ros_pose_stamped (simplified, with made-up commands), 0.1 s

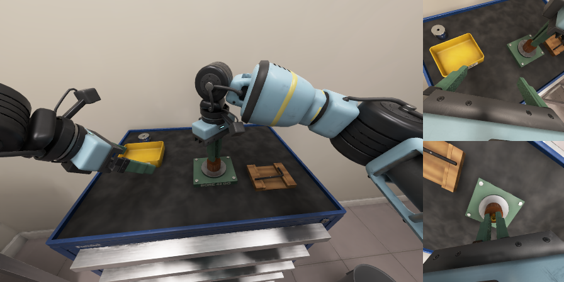R 522 -51 72, 0 0 -100, -63 78 0, 12. L 479 151 118, 49 -41 -77, -65 -76 0, 110. Base. Head -6 35. Camera 207 -9 350, 81 -9 -58, -11 -99 0
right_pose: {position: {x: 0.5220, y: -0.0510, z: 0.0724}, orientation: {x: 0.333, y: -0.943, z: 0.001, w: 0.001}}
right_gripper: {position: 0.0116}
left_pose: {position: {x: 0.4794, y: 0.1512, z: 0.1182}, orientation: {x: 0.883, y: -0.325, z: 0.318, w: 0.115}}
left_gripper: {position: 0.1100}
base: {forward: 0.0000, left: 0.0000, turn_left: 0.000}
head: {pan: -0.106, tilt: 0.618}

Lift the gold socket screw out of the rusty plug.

right_pose: {position: {x: 0.5226, y: -0.0505, z: 0.0766}, orientation: {x: 0.331, y: -0.944, z: 0.002, w: 0.000}}
right_gripper: {position: 0.0000}
left_pose: {position: {x: 0.4799, y: 0.1451, z: 0.1171}, orientation: {x: 0.884, y: -0.323, z: 0.318, w: 0.114}}
base: {forward: 0.0001, left: -0.0001, turn_left: 0.000}
